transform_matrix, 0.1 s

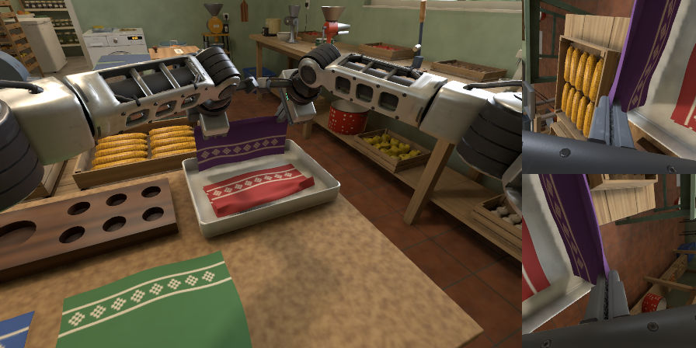R 717 -195 915, 69 12 -72, 70 13 70, 2. L 682 -6 919, 69 13 -71, -70 -12 -70, 2. Base. Head -12 35. Camera 126 -18 1164, 80 -17 -57, -21 -98 0
right matrix: -0.183 0.703 0.688 0.717 0.983 0.133 0.125 -0.195 -0.004 0.699 -0.715 0.915; gripper: 0.002
left matrix: 0.182 -0.699 0.692 0.682 -0.983 -0.124 0.133 -0.006 -0.007 -0.705 -0.710 0.919; gripper: 0.002
base: 0.000 0.000 0.000
head: -0.209 0.610

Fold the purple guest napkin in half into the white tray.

right matrix: -0.182 0.702 0.688 0.717 0.983 0.133 0.124 -0.195 -0.004 0.699 -0.715 0.915; gripper: 0.003
left gripper: 0.003
head: -0.206 0.610
